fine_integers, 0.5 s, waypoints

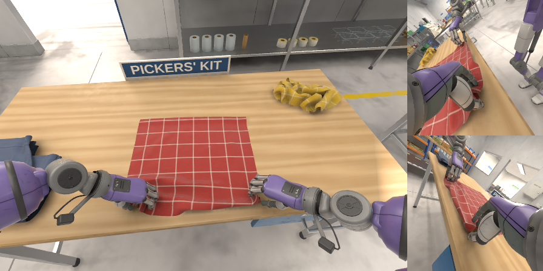R 311 -186 825, 21 26 -94, 60 73 34, 29, tips 15 25 124, 21 71 126, 4 67 125, -13 70 122. L 321 161 816, 0 -1 -100, -4 100 -1, 42, tips 15 -18 125, 21 -74 126, 4 -75 126, -13 -75 122. Base. Head -5 52. Camera 124 -6 1383, 61 -5 -79, -9 -100 0
31142,-18571,82532,10111,28100,4905,2874,1540,2487,12448,2105,7067,12595,438,6655,12492,-1323,6962,12188,32128,16139,81589,696,-31381,210,4157,1519,-1790,12456,2084,-7443,12566,391,-7450,12594,-1275,-7505,12230,0,0,0,-859,9079

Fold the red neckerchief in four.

30337,-19528,82760,10117,28093,4911,3580,1492,2114,12438,2084,7192,12525,432,7142,12516,-1235,7245,12165,31906,17499,81626,714,-31375,204,5099,1514,-1379,12441,2080,-8014,12490,428,-7934,12569,-1215,-7996,12159,0,-2,0,-888,9065
